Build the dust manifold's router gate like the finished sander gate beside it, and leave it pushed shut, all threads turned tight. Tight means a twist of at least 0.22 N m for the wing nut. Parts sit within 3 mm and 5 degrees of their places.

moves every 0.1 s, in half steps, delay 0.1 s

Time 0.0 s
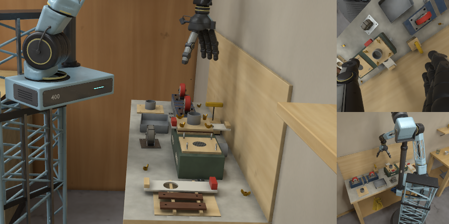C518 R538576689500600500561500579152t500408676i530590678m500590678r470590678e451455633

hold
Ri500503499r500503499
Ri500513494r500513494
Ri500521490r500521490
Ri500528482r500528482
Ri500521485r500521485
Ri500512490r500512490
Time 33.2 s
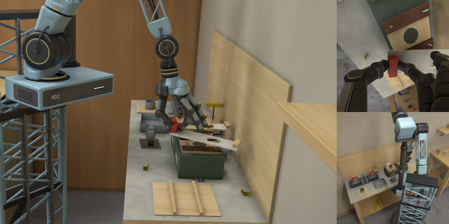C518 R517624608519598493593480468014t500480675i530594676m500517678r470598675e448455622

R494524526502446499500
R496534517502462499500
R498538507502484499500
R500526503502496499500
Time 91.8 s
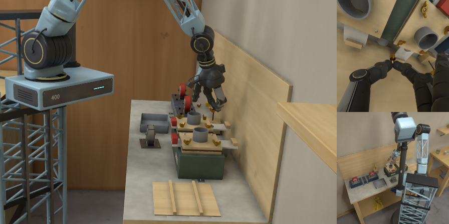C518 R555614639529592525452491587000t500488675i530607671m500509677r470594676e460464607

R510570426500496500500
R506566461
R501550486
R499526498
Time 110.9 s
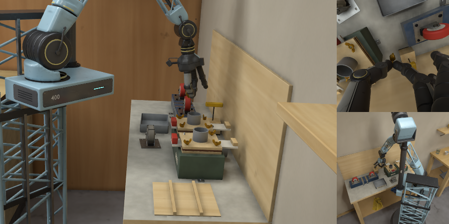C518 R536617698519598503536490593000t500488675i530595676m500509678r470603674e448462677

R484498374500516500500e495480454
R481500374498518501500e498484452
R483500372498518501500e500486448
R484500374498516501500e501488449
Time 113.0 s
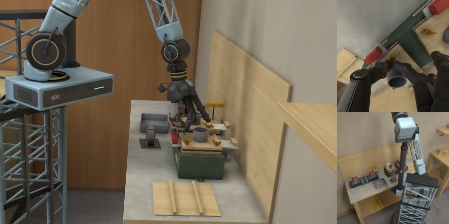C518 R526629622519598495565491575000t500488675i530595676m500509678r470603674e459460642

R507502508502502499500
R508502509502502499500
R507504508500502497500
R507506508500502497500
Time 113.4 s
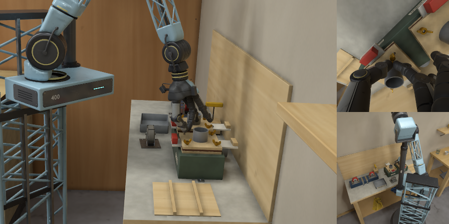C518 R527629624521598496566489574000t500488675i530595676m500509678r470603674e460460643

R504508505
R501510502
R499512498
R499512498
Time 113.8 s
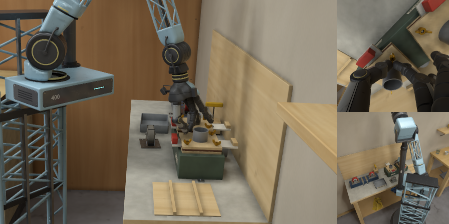C518 R528631624521598496567489573000t500488675i530595676m500509678r470603674e461461642

R500508500
R500500500
hold
R500500500
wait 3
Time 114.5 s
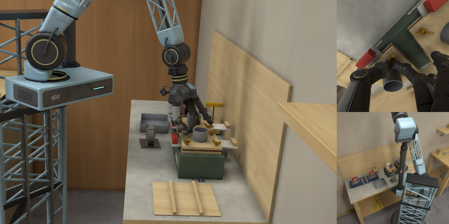C518 R528632624521598496567489573000t500488675i530595676m500509678r470603674e462462642

Rt500509496m500486494
R500498500t500503499m500495498r500502499
Rt500499500m500501500r500501500
R500496500
R500482500t500499500
R500460500m500500499r500499500
R499430508503492500500t500497500i500504498m500503500r500502499
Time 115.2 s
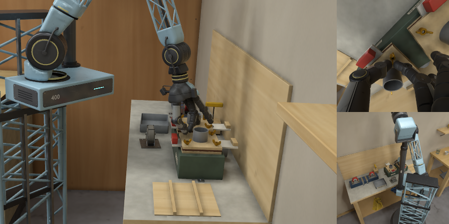C518 R528630624521598496567489573001t500486676i530595676m500511678r470603673e461461642

R499414517507482502500t500494500i500514493m500507500r500511493
R498428531511468504500t500490500i500520489m500510500r500515490e442470481
R499454545514458507500t500488500i500519488m500512500r500510493e469484474
R501474557516448507500t500487500i500515489m500512500r500507495e491496465
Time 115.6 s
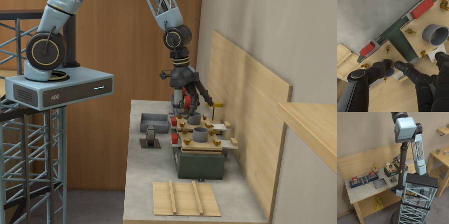C518 R528615628521598503557486581010t500482676i530607670m500516678r470611668e448454641

R501486565521438509500t500487500i500511491m500513500r500506495
R499496572525432510500t500487500m500512500
R501502572525432510500t500487500i500505496m500512500r500505496
R503508566522440507500t500487500m500512500r500505496
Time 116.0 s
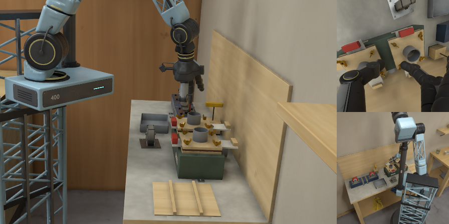C518 R527611642510597522520477595039t500468676i530622659m500530678r470617663e449454634

R501516544517460504500t500487500m500512500r500505496
R498524523510480502500t500487500m500512500r500505496
R499518508504492502500t500487500m500512500
Rt500487500m500512500
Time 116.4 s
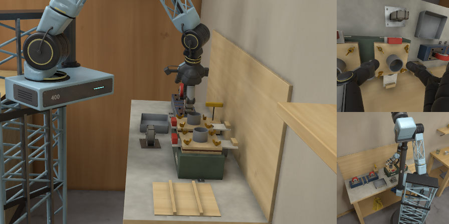C518 R528614652497594533491467594067t500454676i530625657m500544678r470622659e457459630

Rt500487500m500512500r500502498
R497500500t500487500m500512500
Rt500487500m500512500
Rt500487500m500512500r500503497
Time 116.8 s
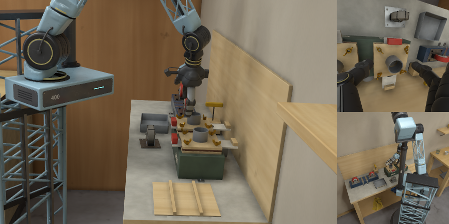C518 R528615652497594534490466594095t500440676i530625657m500558678r470623659e458459629

Rt500486500m500512500
Rt500488500m500512500
R500502500t500488500m500512500
Rt500488499m500512500
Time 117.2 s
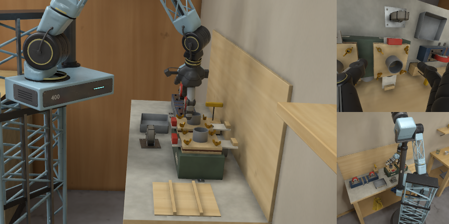C518 R528615652497594534490466594124t500425677i530625657m500572678r470622659e458459629

Rt500487499m500512500
Rt500491501m500511500
Rt500495501
Rt500497500
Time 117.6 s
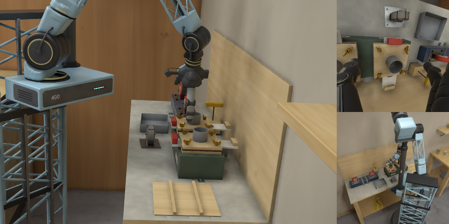C518 R528615652497594534490466594152t500411676i530625657m500588678r470622659e458459629

Rt500498499
R498510501
R497526500e518512503
R497542500e530518501
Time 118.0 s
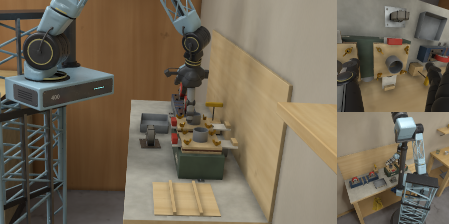C518 R528616652497594534490466594152t500408676i530625657m500591678r470622659e459460629

R499548498
R505534490500498500500
R510514478500496500500
R499500462500492500500
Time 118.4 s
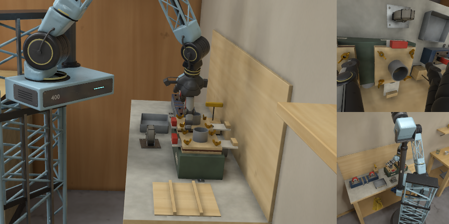C518 R528625652496594534490466593152t500407676i530625657m500591678r470622659e465464628

R481498447500492500500
R455500460502490499500
R433500483500490500500
R436500523498490501500e475482514
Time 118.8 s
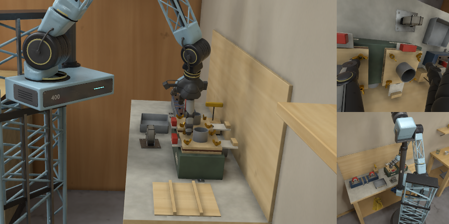C518 R524625643495594534484465592152t500408676i530625657m500591678r470622659e464463624

R456500553498492501500e487490527
R495500559500492503500e503500529
R529500546501490502500t500503502e522512523
R549500514500488500500t500503502
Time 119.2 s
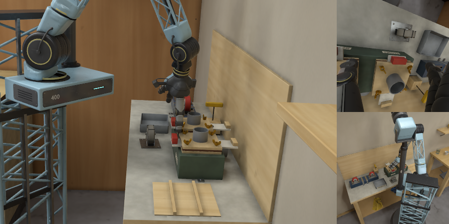C518 R516625651492594533478466591152t500405675i530625657m500591678r470622659e461461627

R553502479500488500500t500503502
R527502451502490499500t500501500
R494500434502490499500t500498499
R457498447500490500500t500496498
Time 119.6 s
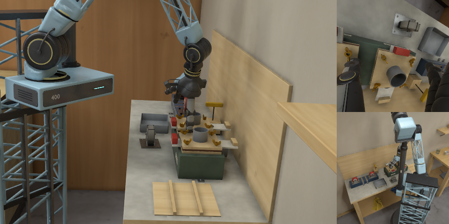C518 R524625649489594532471466589152t500411678i530625657m500591678r470622659e467464627

R434500472500490500500t500494497
R431502512498492501500t500497498
R447500546500492503500e482488526
R487500559500490503500
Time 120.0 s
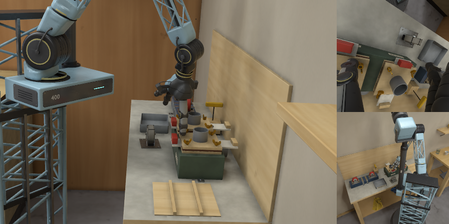C518 R514625643488594532463466587152t500405675i530625657m500591678r470622659e462462623

R523502554501490502500t500503501
R545502522500490500500t500503502
R554500486500488500500t500503501
R533500453500488500500
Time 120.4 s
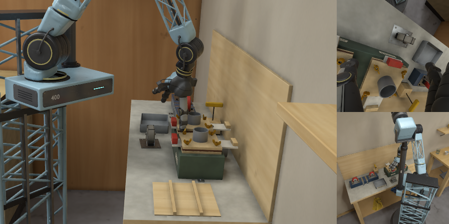C518 R516625652485594530458466584152t500407675i530625657m500591678r470622659e464463628

R504500434502488499500t500499500
R466500442502490499500t500496499
R439500465500490500500t500495498e474484491
R432500503498492501500t500497499e472480511
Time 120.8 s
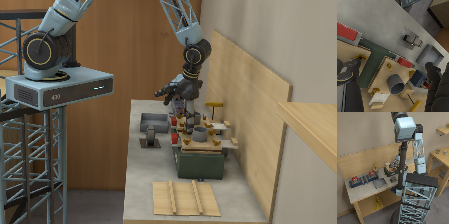C518 R518625641482594530450466580152t500408676i530625657m500591678r470622659e465464623

R443500538498492501500e479484521
R477500554498490501500t500502501e497496524
R514500554500490500500t500505502e514508525
R543500529501490502500t500505502
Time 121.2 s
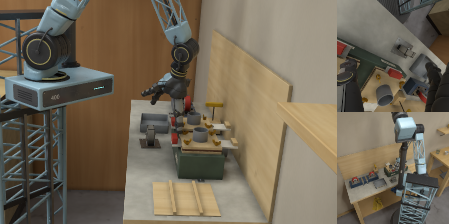C518 R508625646481594527445466576152t500403674i530625657m500591678r470622659e461461626

R556502494501488502500t500504502
R540502458500488500500t500501500
R512500434500490500500t500498499
R475500440502490499500
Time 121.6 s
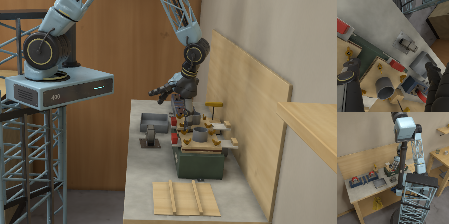C518 R517626646477594526439466572152t500411678i530625657m500591678r470622659e467465626

R444500456500490500500t500495498
R431502490498492501500t500497499
R438500529498492501500e476482521
R470500552498492501500t500502501e492492531
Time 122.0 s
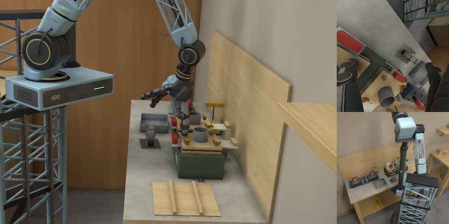C518 R508626637476594525433466566152t500405675i530625657m500591678r470622659e463463622

R507500557500490500500t500504502e511504528
R540500534t500504502e526514515
R559500505501496502500t500503501e531520502
R549502474
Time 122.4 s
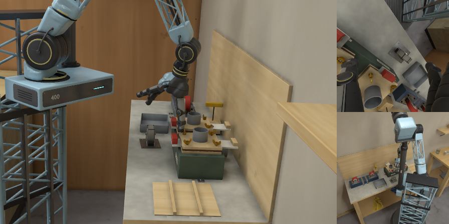C518 R508626647475594523430466563152t500407676i530625657m500591678r470622659e464463627

R526502454
R501500455t500496499
R483500465t500495498
R474502475t500496498
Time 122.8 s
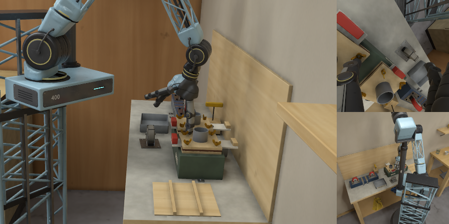C518 R515626640474594523429465561152t500410677i530625657m500591678r470622659e467465624

R474500485t500499499
R479500494
hold
Rt500505503
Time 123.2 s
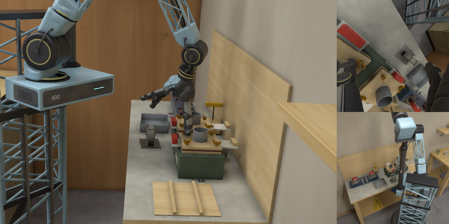C518 R511626637475594523428466561152t500402673i530625657m500591678r470622659e465464622

Rt500507503
R494500500498506501500t500508504
R500500513500526503500t500509504
R506500529500550503500t500509504
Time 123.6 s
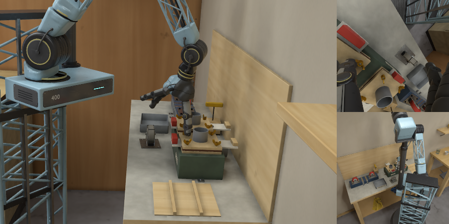C518 R511626637475594522428466561152t500403674i530625657m500591678r470622659e465464622

R509500532500556503500t500510505
R505500530500550503500t500511505e493494514
R504500526501544502500t500513506e493494514
R504500526501544502500t500516507
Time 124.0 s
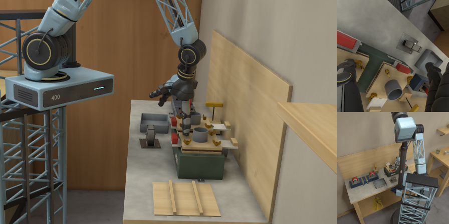C518 R515626642483594529452467581152t500400673i530625657m500591678r470622659e464463624

R506500526501544502500t500518508
R508500528503544503500t500519508
R506500529503544503500t500521509
R509500529503546503500t500524510
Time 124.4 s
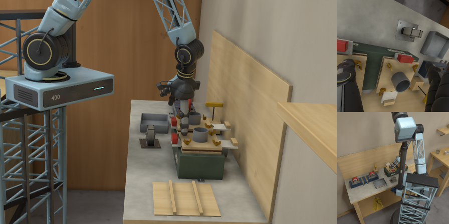C518 R519626645493594532477467591152t500399672i530625657m500591678r470622659e463462625

R512500529503546503500t500526511
R513500531503544503500t500529511
R506500529504532502500t500531512
R495500525505518503500t500534513
